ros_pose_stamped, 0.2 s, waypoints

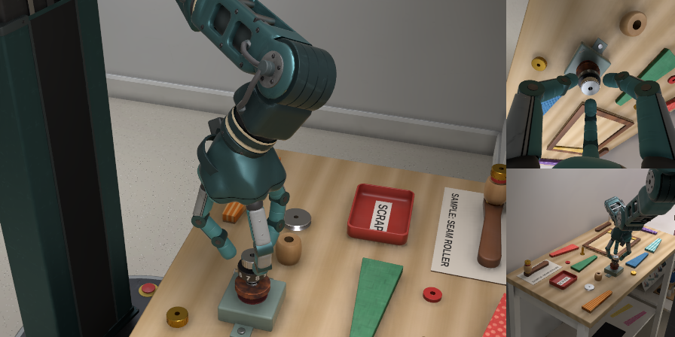R 483 -278 96, 10 4 -99, 94 31 11, 40, tips 0 -28 153, 24 14 153, -24 14 153. Base. Camera 853 -910 707, -42 72 -56, 86 51 0
pose: {position: {x: 0.4833, y: -0.2779, z: 0.0957}, orientation: {x: 0.585, y: 0.809, z: 0.045, w: 0.031}}
gripper: {position: 0.0398}
thumb: {thumb_x: 0.0000, thumb_y: -0.0281, thumb_z: 0.1529}
index: {index_x: 0.0244, index_y: 0.0141, index_z: 0.1527}
middle: {middle_x: -0.0244, middle_y: 0.0141, middle_z: 0.1527}
base: {forward: 0.0000, left: 0.0000, turn_left: 0.000}

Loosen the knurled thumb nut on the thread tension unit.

pose: {position: {x: 0.4839, y: -0.2785, z: 0.0899}, orientation: {x: 0.645, y: 0.762, z: 0.042, w: 0.034}}
gripper: {position: 0.0402}
thumb: {thumb_x: 0.0000, thumb_y: -0.0279, thumb_z: 0.1531}
index: {index_x: 0.0246, index_y: 0.0146, index_z: 0.1529}
middle: {middle_x: -0.0246, middle_y: 0.0146, middle_z: 0.1529}
